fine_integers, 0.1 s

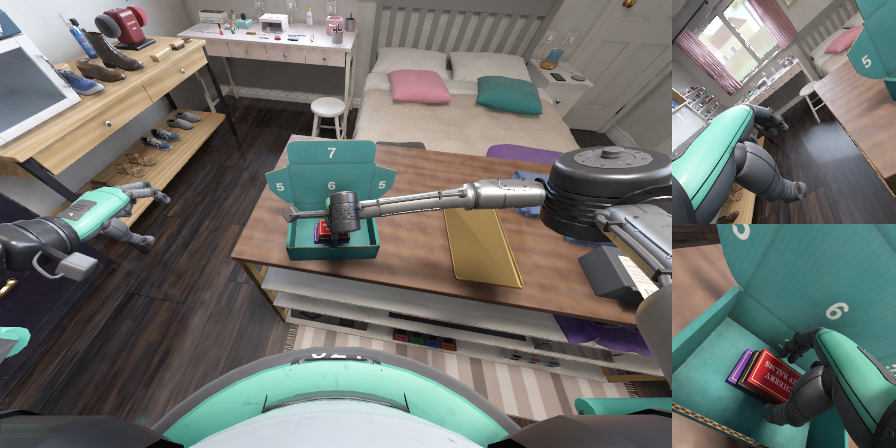R 442 19 872, 1 -1 -100, 100 5 1, 65, tips 15 7 124, 24 86 125, 6 87 125, -10 40 66, -21 39 59. L 367 394 999, 42 -8 -90, -89 16 -43, 71, tips 15 -3 125, 24 -90 125, 6 -90 125, -10 -40 66, -21 -39 60. Base. Head 0 52. Camera 84 23 1375, 59 -1 -81, 0 -100 2
44170,1924,87176,21562,22636,61,6508,1504,675,12430,2378,8648,12520,608,8717,12548,-965,4047,6599,-2118,3906,5943,36746,39423,99935,-18021,21633,-4932,7138,1542,-342,12485,2383,-8958,12523,627,-9001,12487,-952,-4001,6587,-2114,-3872,5953,0,0,0,-12,8998

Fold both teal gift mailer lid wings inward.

44009,1927,90900,21557,22630,89,6539,1502,705,12431,2372,8621,12521,604,8689,12549,-968,4053,6601,-2095,3897,5944,36729,39474,99936,-18022,21636,-4909,5195,1545,-1316,12381,2382,-7715,12524,626,-7810,12488,-953,-4000,6592,-2093,-3874,5963,-5,0,1,-9,8997
